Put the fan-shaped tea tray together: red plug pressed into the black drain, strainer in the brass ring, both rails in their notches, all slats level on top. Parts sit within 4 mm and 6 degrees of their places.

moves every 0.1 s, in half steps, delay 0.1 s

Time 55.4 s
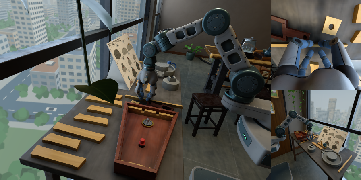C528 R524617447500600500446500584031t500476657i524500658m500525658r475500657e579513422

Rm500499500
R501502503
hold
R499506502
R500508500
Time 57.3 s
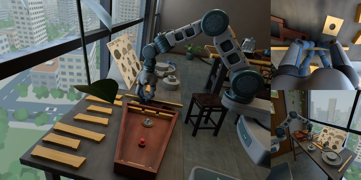C528 R524619448500600500446500584018t500482657i518500657m500518657r481500657e578513422

hold
Rt500508496
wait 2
R500480500
R501458498
R502430490500506500500e529474489
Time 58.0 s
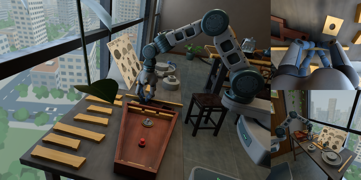C528 R524616448500600500446500584017t500482656i518500657m500518657r482500656e580512421

R503412475500518500500
R506412443498540499500
R507430405498564499500
R508462377500582500500
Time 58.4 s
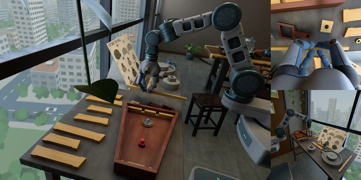C528 R525599439499600500465500594017t500482656i518500657m500518657r482500656e588504413

R511486364501592498500
R513498360499596497500
R513500360498598499500
R514502362500596500500
